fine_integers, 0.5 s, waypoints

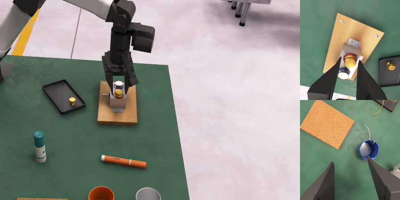R 347 -316 107, 34 19 -92, 77 -62 16, 75. L 490 257 72, -2 8 -100, -94 -33 0, 39. Camera 613 -622 776, -2 77 -63, 99 12 11
34651,-31562,10695,-27396,-13580,-6250,7500,48999,25690,7245,-25239,17856,981,3910

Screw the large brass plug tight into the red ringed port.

34646,-31554,10687,-27393,-13582,-6246,7500,48947,25662,7212,-25301,17809,982,2195
